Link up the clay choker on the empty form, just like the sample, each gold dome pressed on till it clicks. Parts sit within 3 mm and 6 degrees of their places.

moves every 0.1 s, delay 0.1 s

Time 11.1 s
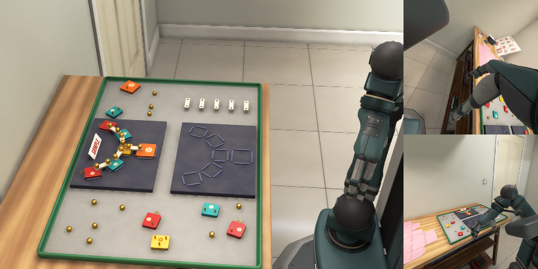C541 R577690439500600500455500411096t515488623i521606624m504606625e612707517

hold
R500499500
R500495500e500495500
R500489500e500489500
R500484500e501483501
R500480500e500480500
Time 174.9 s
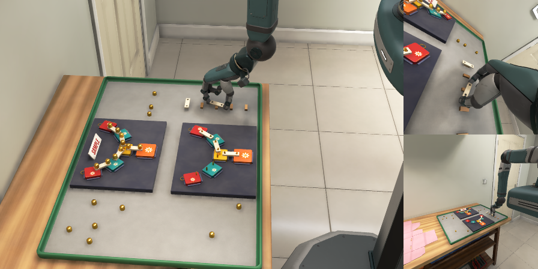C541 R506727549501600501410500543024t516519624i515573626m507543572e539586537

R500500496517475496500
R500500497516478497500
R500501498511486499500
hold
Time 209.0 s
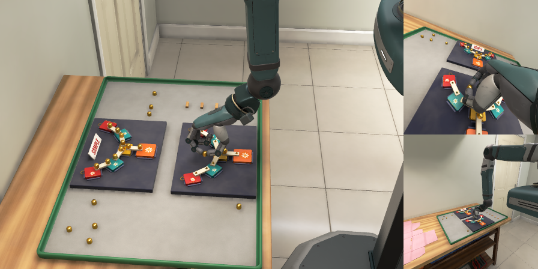C541 R499720488488594468407500537002t517534606i518558608m506544568e532583497

R509510507
hold
hold
hold
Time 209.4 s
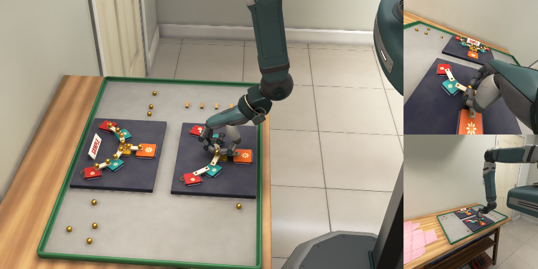C541 R504723491487594469408500539002t517534606i518558608m506544568e531587499

hold
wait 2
R501501501
R501503501
R501504501
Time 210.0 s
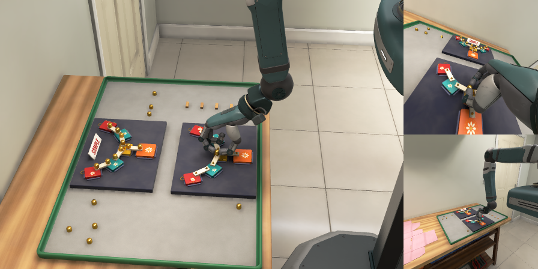C541 R504724492487594469408500539002t517534606i518558608m506544568e531587500

R500504501500500500500
hold
R499502500
hold
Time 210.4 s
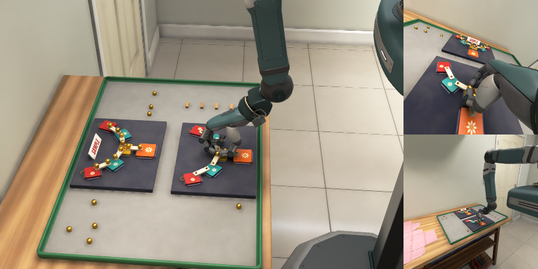C541 R505725492487594469408500539002t517534606i518558608m506544568e530589500

R500501500
hold
hold
hold
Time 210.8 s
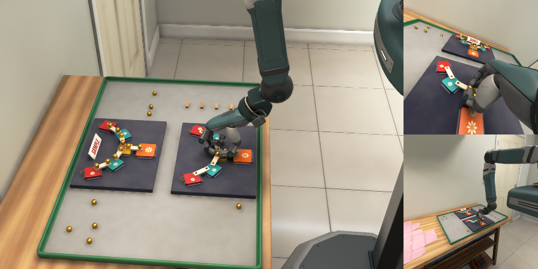C541 R505725492487594469408500539002t517534606i518557608m506544568e530589500

Rt500501500i500499500
Rt500501500i500499500
Rt500498500i500502500
Rt500496501i500504500
Rt500495501i500505499
Rt500497500i499503500
Rt500499500i499503500m500500503
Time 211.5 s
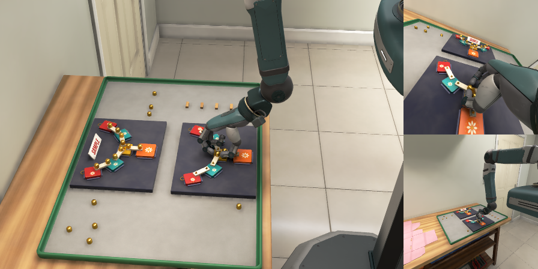C541 R504725492487594469408500539008t517530607i518562608m506544568e530589500

Rm500500504
R501496499501499499500m500500502
R502489496502496499500m500500502
R504486486505491499500m500500502
